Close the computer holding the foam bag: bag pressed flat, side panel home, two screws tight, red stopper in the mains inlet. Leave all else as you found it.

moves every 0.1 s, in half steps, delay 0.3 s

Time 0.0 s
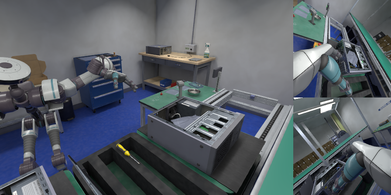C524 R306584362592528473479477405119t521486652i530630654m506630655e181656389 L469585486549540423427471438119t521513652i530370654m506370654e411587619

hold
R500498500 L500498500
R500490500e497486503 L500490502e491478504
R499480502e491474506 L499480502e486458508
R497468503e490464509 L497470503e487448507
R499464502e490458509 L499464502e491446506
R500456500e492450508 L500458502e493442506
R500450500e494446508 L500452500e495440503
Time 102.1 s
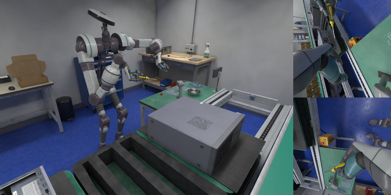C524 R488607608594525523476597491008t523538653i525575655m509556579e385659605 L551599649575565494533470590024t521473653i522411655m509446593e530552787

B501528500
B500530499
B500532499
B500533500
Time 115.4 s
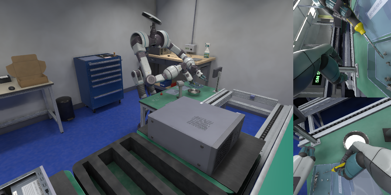C524 R641665738547572552515551415007t522538653i525575655m509556579e510644689 L689661743576553464526526593024t521473653i522411655m509446593e629603892

R502500501498500500500
R507500504497500503500e518492497
R508502506497500503500
R507504504
R505504505
R505502503
R503502503
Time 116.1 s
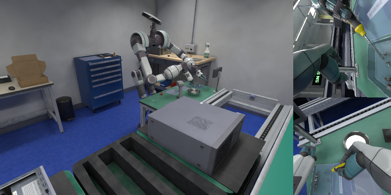C524 R642666739546573550515550415007t522538653i525575655m509556579e512643689 L689661743576553464526526593024t521473653i522411655m509446593e629603892

R503504503
R503502503
R502502501
R502500501
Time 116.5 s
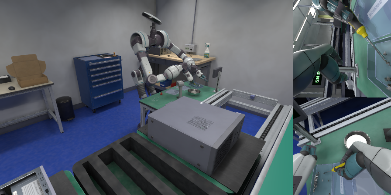C524 R643666740546573550515550415007t522538653i525575655m509556579e513643690 L689661743576553464526526593024t521473653i522411655m509446593e629603892

hold
R498496499
R495494495
R492494494
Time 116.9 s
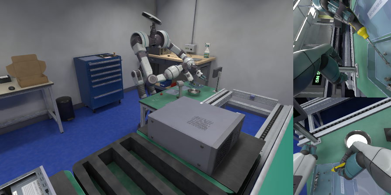C524 R643667740546573550515550415007t522538653i525575655m509556579e513643690 L689661743576553464526526593024t521473653i522411655m509446593e629603892

R490494494t505522493
R493496496
hold
hold
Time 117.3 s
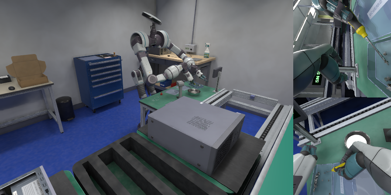C524 R642666739546573550515550415007t522538653i525575655m509556579e512643689 L689661743576553464526526593024t521473653i522411655m509446593e629603892

hold
hold
hold
hold
R495482495 L492482508
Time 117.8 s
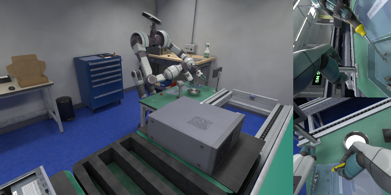C524 R641665739546573550515550415008t523538653i525575655m509556579e512643689 L689661743576553464526526593024t521473653i522411655m509446593e629603892

R487462489 L480462520
R479440483e500482475 L469438531
R472430480e502480468 L461430539
R473420476500502502500e503480472 L459422542
R475424474504508501500e506484482 L461424541
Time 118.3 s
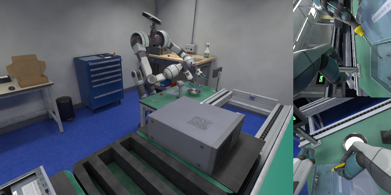C524 R639659737546573550515550414008t523538653i525575655m509556579e511642687 L685654747576553464526526593024t521473653i522411655m509446593e630595897

R480424470509520502500e508490492 L464418536
R479430468513532503500e513496501 L465416525e526366514
R483430465515538502500e519482487 L474410505498508499500e537352492
R484432463515540502500e525476483 L483410484496518499500e542346473
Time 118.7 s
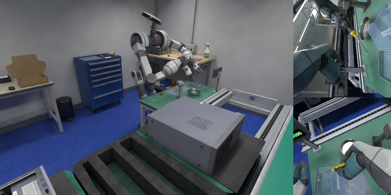C524 R634642731549572549508552415008t523538653i525575655m509556579e512638682 L676637755576553463527526593024t521473653i522411655m509446593e632573906

R486434462515540502500e526478487 L490414468498522499500e531376469
R486438462516540500500e524474479 L494414460498522499500e515420480
R486448460515540494500e506484482 L495414458496524501500e504458491
R483462457512538491500 L495418458496522501500e501482498
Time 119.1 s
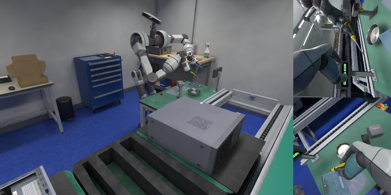C524 R630628723562567541485561422008t523538653i525575655m509556579e516635680 L672619752572552455536527589024t521473653i522411655m509446593e640544902

R485478465508530490500e484520517 L496438462498518499500e502510500
R489490472506520492500e483524523 L500462467498512499500e507516494
R494494477504516493500 L503474472498510499500e512506489
R494496477504516491500 L503476472498510500500e514494484
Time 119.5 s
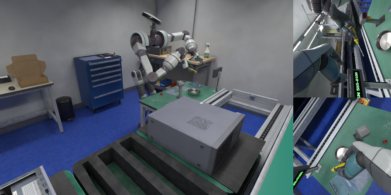C524 R628619715575560529470569434008t523538653i525575655m509556579e515635679 L670602743565551443549529582024t521473653i522411655m509446593e641538900

R492496477504516491500 L503476470498508500500
R490494476504516491500 L501480465498508499500
R490494476504518491500 L502488460498508499500e526480464
R490496476504518491500 L504492460500508500500
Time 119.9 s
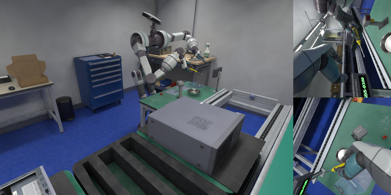C524 R626618709581554522467573440008t523538653i525575655m509556579e511638682 L670597736561550438555530578024t521473653i522411655m509446593e643537897

R492494475504518491500t503522493 L503490456500508500500e527472454
R490492468505522488500e486528533 L503490441498510499500e533466436
R485488456508530483500e484540552 L504488420498512499500e543466417
R481490449510536481500 L505488408498516500500e544476406
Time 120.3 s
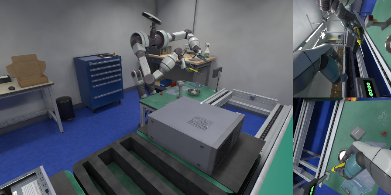C524 R625616704587548512464577447008t523538653i525575655m509556579e508641683 L670595728557550435559530575024t521473653i522411655m509446593e649532888

R482488445509538479500e482530542 L506486403498516500500e539478403
R484488446509538479500e492536566 L504486404498516499500e533466396
R483488449510538481500e505544592 L505488408498516499500
R485488456508534482500e513536590 L504488420498514499500
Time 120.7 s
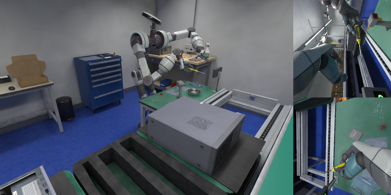C524 R621613693593537494464585461008t523538653i525575655m509556579e504648692 L671592709550549428567531568024t521473653i522411655m509446593e658526869

R489492466507530486500e514526577 L504490435498510500500
R491494473503522489500e513518559 L502492452498508500500
R493494481502516491500e511510543 L504492466
R496498491501510496500e506508525 L502500483500502500500
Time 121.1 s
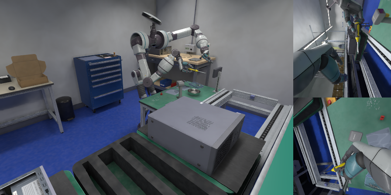C524 R618611682593526474467591475008t523538653i525575655m509556579e506655709 L671590691542548423574531560024t521473653i522411655m509446593e662517848

hold
hold
hold
hold
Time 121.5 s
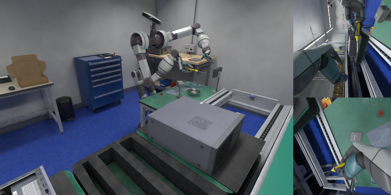C524 R617609679592523467469593479008t523538653i525575655m509556579e507657715 L671589686540547422575532558024t521473653i522411655m509446593e662514842

hold
B500498500
B500495500
B500493500
B500491500
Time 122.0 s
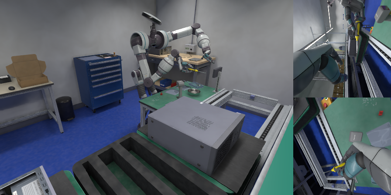C524 R617609679591523467469592478008t523538653i525575655m509556579e507657715 L671589686540547422575532558024t521473653i522411655m509446593e662514842

B500489500
B499486501
B499484501
B500483500
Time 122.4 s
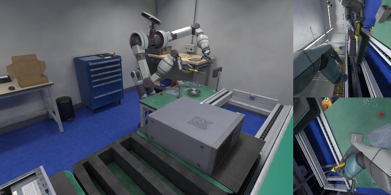C524 R615609676591523467469593478008t523538653i525575655m509556579e504657712 L669589684540547422575532558024t521473653i522411655m509446593e660514839

B500481500
B500479500
B499477501
B499475501
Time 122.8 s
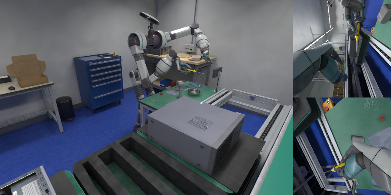C524 R610609672591523467469593478008t523538653i525575655m509556579e499657708 L663589679541547422575532558024t521473653i522411655m509446593e654514835

B499474501
B500472500
B500470500
B499469500
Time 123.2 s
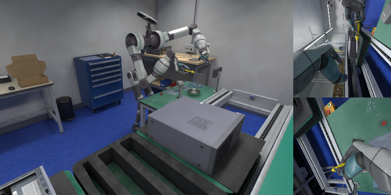C524 R601609664592523467469593478008t523538653i525575655m509556579e492657700 L655589671541547422575532558024t521473653i522411655m509446593e647514828

B499468501
B499466501
B499465501
L500500498 B499464501
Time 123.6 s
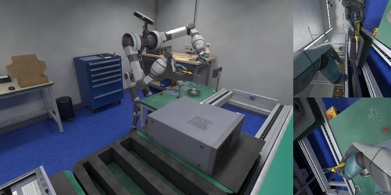C524 R593610656592523467469593478008t523538653i525575655m509556579e483657691 L647589663541547422575532558024t521473653i522411655m509446593e637514819

B499463501
B499461500
R500500500 B499460500
B499460501
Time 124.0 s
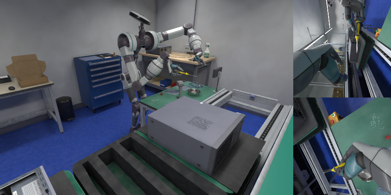C524 R583609646592523468469592478008t523538653i525575655m509556579e472657681 L637589653541547422575532559024t521473653i522411655m509446593e626514809

B499460501
B500459501
B500459501
B499458501
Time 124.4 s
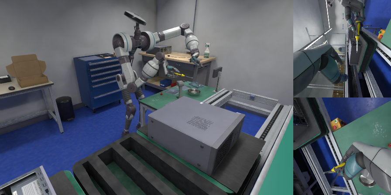C524 R571609634592523468469593478008t523538653i525575655m509556579e460657669 L624589641541547422575532559024t521473653i522411655m509446593e614514797

B499458501
Rt502522493 B499458501
B499458501
B499458500
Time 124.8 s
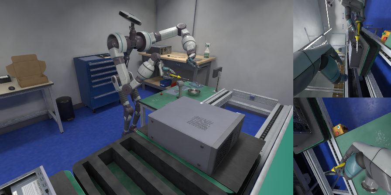C524 R559610622592523468469593478008t523538653i525575655m509556579e448657657 L612589629541547422574532559024t521473653i522411655m509446593e602514785

B499459500
B499459501
B499459501
B499460501
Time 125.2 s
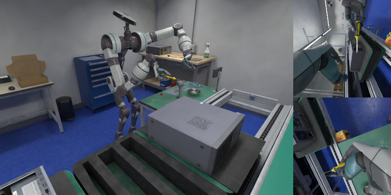C524 R546609609592523468469593478007t522538653i525575655m509556579e435657644 L600589617542547422574532559024t521473653i522411655m509446593e589514773

B499461501
B499461501
B499462501
B499463500
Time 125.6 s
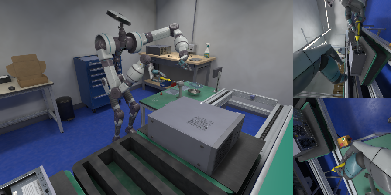C524 R534609598592523468469593478007t522538653i525575655m509556579e424657632 L588589606542547422574532559024t521473653i522411655m509446593e577514761

B499465500
B499466501
B500467501
B500468501
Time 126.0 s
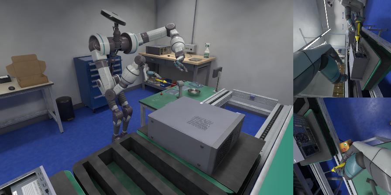C524 R523609587592523469469593478007t522538653i525575655m509556579e412657621 L577589595542547422574532559024t521473653i522411655m509446593e565514751

B499470500
B499471500
B499473501
B500475501
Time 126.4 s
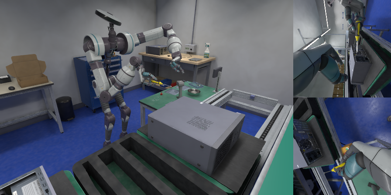C524 R514610578592523469469593478007t522538653i525575655m509556579e403657612 L568589586542547423574532560024t521473653i522411655m509446593e556514741

B500477501
B500478500
B499480500
B499482500
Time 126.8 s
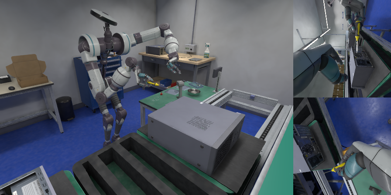C524 R507609570592523469469593478007t522538653i525575655m509556579e396657604 L560589579542547423574532560024t521473653i522411655m509446593e548514734

B499484500
B500486501
B500488501
B500490500
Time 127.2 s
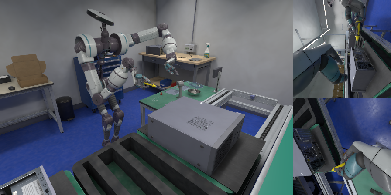C524 R501609565592523469469593478007t522538653i525575655m509556579e390657598 L555589573542547423574532560024t521473653i522411655m509446593e542514729

B500492500
B500495500
B500497500
hold
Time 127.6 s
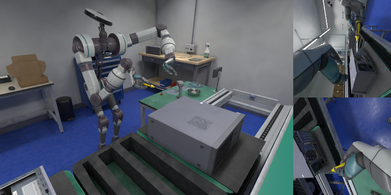C524 R498610562592523469469593478007t522538653i525575655m509556579e387657595 L552589570542547423574532560024t521473653i522411655m509446593e539514726

hold
hold
hold
R500500498 L499500496
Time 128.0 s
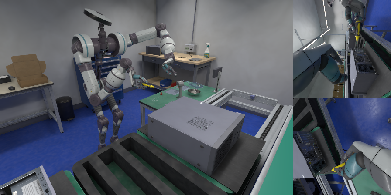C524 R498609561592523469469593478007t522538653i525575655m509556579e387657595 L552589570542547423574532560024t521473653i522411655m509446593e539514725

R503504495500502498500t504522493 L501500481
R507508488500506498500e502504514 L504502460
R513514480498508499500e506504523 L506502434500502500500
R516516475497510497500e507506527 L508502419
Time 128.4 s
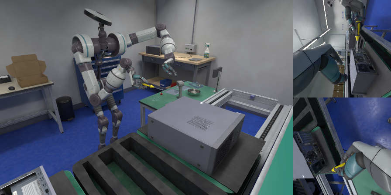C524 R498610561592523468470593478007t522538653i525575655m509556579e387657595 L552589568542547423574532560024t521473653i522411655m509446593e539514723

R518518475497512497500e508506531 L509502413
R516518475497512497500e508506533 L507504414
R516516475497512495500e508504533 L507498414500502498500
R516518475497512495500e511504534 L509502413
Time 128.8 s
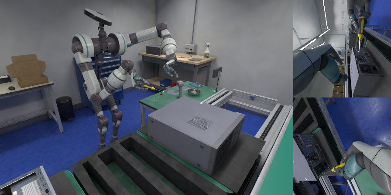C524 R501613556590521462470593479007t523538653i525575655m509556579e388658600 L553590553541548422574532559024t521473653i522411655m509446593e541514707

R518516475497512495500e516502537 L508500411
R518516475497512497500e518500537 L509504413e494518419
R520512474497510497500e518498530 L507502414498502499500e503552439
R521510476497510497500e519496524 L505504416e512594460
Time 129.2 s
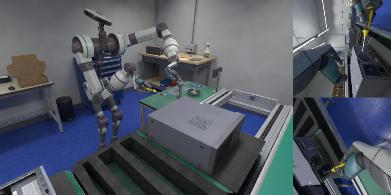C524 R505616550587517454471593479007t523538653i525575655m509556579e391658607 L554590534540548422575531558024t521473653i522411655m509446593e539514688

R519508479497508497500e516496514 L506506428500500500500e517612477
R517504479e514496507 L507504455e512588491
R514502482498502499500e511496503 L506502482498498499500
hold
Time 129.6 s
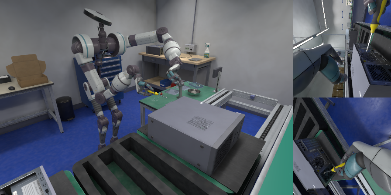C524 R509619544584514448471594479007t523538653i525575655m509556579e395658612 L555591516539548421576531557024t521473653i522411655m509446593e540528677

R500500500
hold
hold
hold
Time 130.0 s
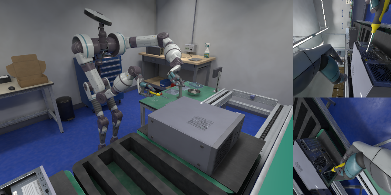C524 R511619542584513447472593478007t523538653i525575655m509556579e396657613 L556591514540547421576532557024t521473653i522411655m509446593e541534677

hold
L500498502
L501496504
L505496505
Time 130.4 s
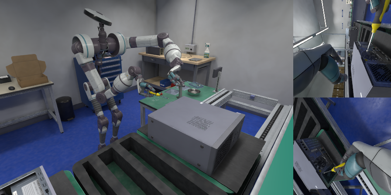C524 R511619542584513447472593479007t523538653i525575655m509556579e396657613 L556591514540547421576532557024t521473653i522411655m509446593e541534677

L508494506501498498500
L513492509501498496500
L516488512501498496500
L519486518501498496500
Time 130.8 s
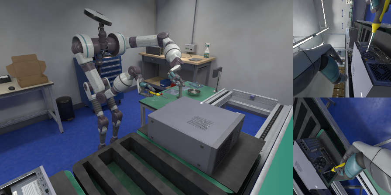C524 R511619542584513447472593478007t523538653i525575655m509556579e396657613 L557590515541547421576531558024t521473653i522411655m509446593e541533678

L521482519500498494500
L524482523502496493500
L529480525502496493500
L532476529502496491500
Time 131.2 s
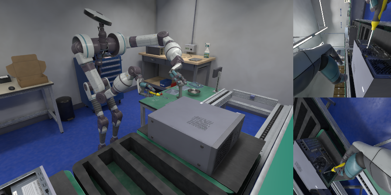C524 R511619542584513447472593478007t523538653i525575655m509556579e396657613 L561587518544545422576528559024t521473653i522411655m509446593e542530681

L535472532502496491500e498464523
L536472536502496491500e496460526
L537468538502494491500e496460526
L540468543503494489500
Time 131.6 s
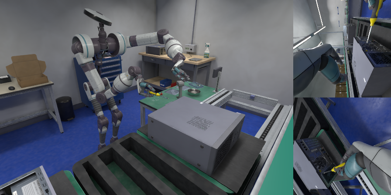C524 R511619542584513447472593478007t523538653i525575655m509556579e396657613 L568582524549543424576522561024t521473653i522411655m509446593e542525685

L545462546503494489500
L546462552501492489500
L546464556501492489500
L548462560503492489500
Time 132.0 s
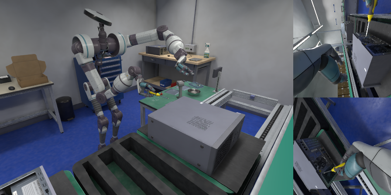C524 R511619542584513447472593478007t523538653i525575655m509556579e396657613 L577575533555540427575516565024t521473653i522411655m509446593e541516692

L549456562503490489500e486450541
L548458566504490491500e485454547
L547460570504490491500e484458552
L551452576501490489500e483460556
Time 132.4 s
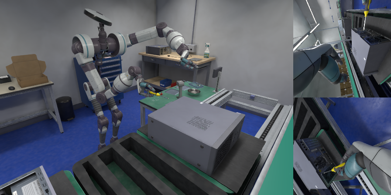C524 R511619542584513447472593478007t523538653i525575655m509556579e396658612 L587566546563536431571509569024t521473653i522411655m509446593e539509702

L548464581502488491500e483466556
L548458583502488491500e483470560
L544458584502488491500e478466559
L541466588502488491500e477470562
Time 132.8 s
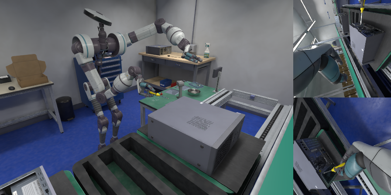C524 R511619542584513447472593479007t523538653i525575655m509556579e396657613 L598558562570532436566503575024t521473653i522411655m509446593e536501714

L540460591500488492500e476474566
L536466592500488494500e475478564
L535470594500488494500e474482567
L532470593500488494500e474486567
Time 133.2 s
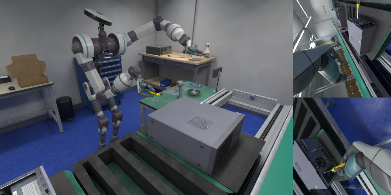C524 R511619542584513447472594478007t523538653i525575655m509556579e396657613 L607549581577528443560499580024t521473653i522411655m509446593e531496727

L528474594501486496500e474492567
L524480593499486496500e472496567
L520486592499488496500e471498565
L519488588498490499500
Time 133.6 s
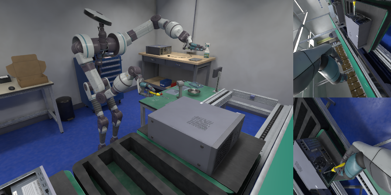C524 R511619542584513447472594478007t523538653i525575655m509556579e396657613 L614543601583524450553496585024t521473653i522411655m509446593e526493742

L514492585498490499500
L509500582498488500500
L506504579498490500500e475520562
L503506574496492501500e473518556
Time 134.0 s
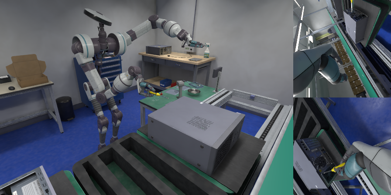C524 R511619542584513447472594478007t523538653i525575655m509556579e396657613 L618540621587521456546497589024t521473653i522411655m509446593e520494756

L498510565496492501500e477524554
L495516559497492503500e479532553
L491516554495494503500e480534551
L490524550495494503500e483538546
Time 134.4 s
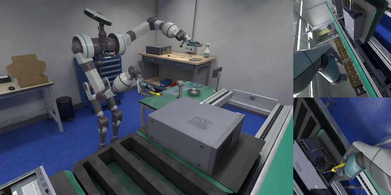C524 R511619542584513447472593479007t523538653i525575655m509556579e396657613 L619542637590521461540499592024t521473653i522411655m509446593e515499768

L490524542495494505500e484540543
L491526537496494507500e487540536
L490526532494496508500e488542534
L491530527494496510500e490546532
